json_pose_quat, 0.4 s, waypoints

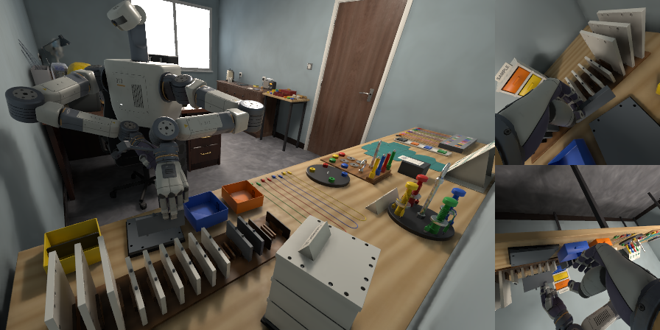R 341 239 910, 73 68 1, -48 52 -71, 27, tips 15 26 125, 21 67 125, 4 68 125, -12 69 122, -28 71 109. L 535 426 909, 0 0 -100, -77 -64 0, 6, tips 16 -37 125, 21 -58 125, 4 -57 126, -10 -40 66, -21 -39 59. Base. Camera 956 738 1314, -87 -21 -44, -27 96 8
{"right": {"position": [0.341, 0.239, 0.910], "rotation": [0.710, -0.491, 0.504, -0.014], "gripper": 0.027, "thumb": [0.015, 0.026, 0.125], "index": [0.021, 0.067, 0.125], "middle": [0.004, 0.068, 0.125], "ring": [-0.012, 0.069, 0.122], "little": [-0.028, 0.071, 0.109]}, "left": {"position": [0.535, 0.426, 0.909], "rotation": [0.002, -0.905, 0.426, -0.001], "gripper": 0.006, "thumb": [0.016, -0.037, 0.125], "index": [0.021, -0.058, 0.125], "middle": [0.004, -0.057, 0.126], "ring": [-0.010, -0.040, 0.066], "little": [-0.021, -0.039, 0.059]}, "base": [0.000, 0.000, 0.000]}

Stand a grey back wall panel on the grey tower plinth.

{"right": {"position": [0.341, 0.238, 0.910], "rotation": [0.709, -0.489, 0.508, -0.012], "index": [0.021, 0.067, 0.126], "middle": [0.004, 0.068, 0.124], "little": [-0.027, 0.071, 0.109]}, "left": {"position": [0.536, 0.408, 0.875], "rotation": [0.000, -0.918, 0.396, 0.003], "gripper": 0.000, "thumb": [0.016, -0.045, 0.122], "index": [0.020, -0.053, 0.124], "middle": [0.004, -0.054, 0.125]}}
